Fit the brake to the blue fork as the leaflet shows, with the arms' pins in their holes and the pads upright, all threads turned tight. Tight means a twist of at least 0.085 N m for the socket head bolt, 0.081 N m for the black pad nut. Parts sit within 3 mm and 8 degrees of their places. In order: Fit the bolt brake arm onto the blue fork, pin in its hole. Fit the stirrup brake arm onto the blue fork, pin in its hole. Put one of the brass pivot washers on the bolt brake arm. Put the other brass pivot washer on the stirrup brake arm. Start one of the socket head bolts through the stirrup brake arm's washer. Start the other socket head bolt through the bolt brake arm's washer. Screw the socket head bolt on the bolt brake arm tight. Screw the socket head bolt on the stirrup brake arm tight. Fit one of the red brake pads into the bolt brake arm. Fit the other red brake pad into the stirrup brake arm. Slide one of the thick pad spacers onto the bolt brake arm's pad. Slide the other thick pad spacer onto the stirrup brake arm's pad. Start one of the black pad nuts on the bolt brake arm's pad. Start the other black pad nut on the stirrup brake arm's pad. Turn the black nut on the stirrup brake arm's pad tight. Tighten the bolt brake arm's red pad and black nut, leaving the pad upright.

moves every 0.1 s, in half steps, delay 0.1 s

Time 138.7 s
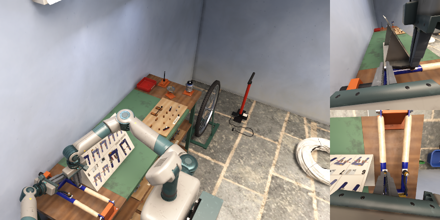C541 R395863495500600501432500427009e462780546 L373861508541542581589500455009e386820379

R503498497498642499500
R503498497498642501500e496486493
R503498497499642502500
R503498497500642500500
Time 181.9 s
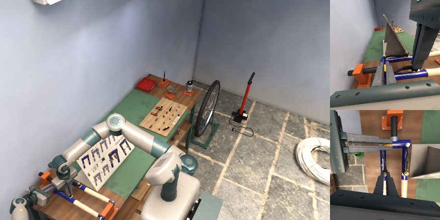C541 R387863477500600499568501573008e452772528 L366863493541542581589500455008e386821369

R505498504500640500500
R506498502501640498500
R506498502501638498500e496476478
R506498502501638498500
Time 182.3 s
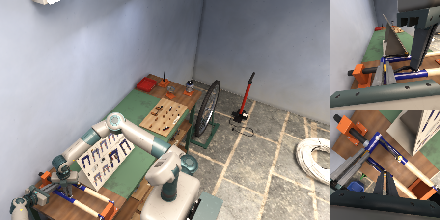C541 R386863477499600500600501499009e452768526 L366863493541542581589500455008e386821369

R506498502500614500500
R504498499500570500500
R504498499500530500500
hold
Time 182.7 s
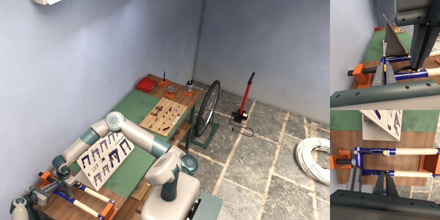C541 R387863477499600500582501443008e452764523 L366863493541542581589500455008e386821369

hold
hold
R504498499500500500510
R504498499500500500508
